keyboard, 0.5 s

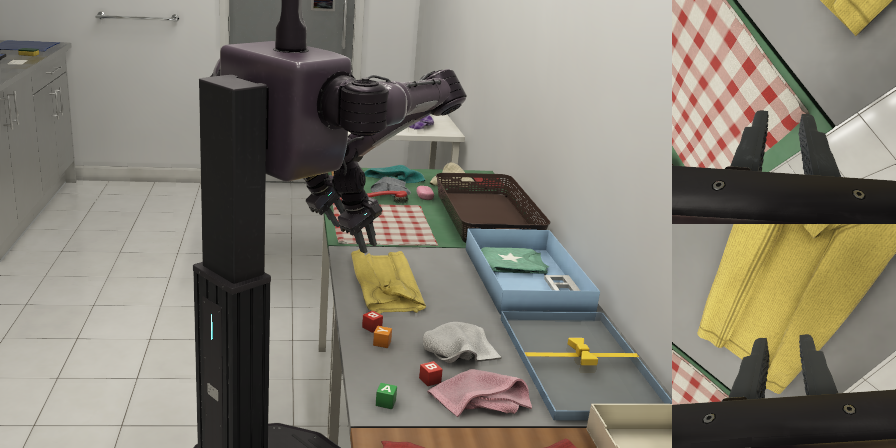R 120 820 1942, 29 94 19, -70 34 -63, 26. L 45 816 2121, 45 84 30, -62 53 -58, 26. Base. Camera 1705, 2 37 93, 100 -4 0

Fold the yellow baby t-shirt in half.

R> d28 r1 w33 k6 q16 j3 z5 L> d16 f1 s26 k9 q16 j5 z2
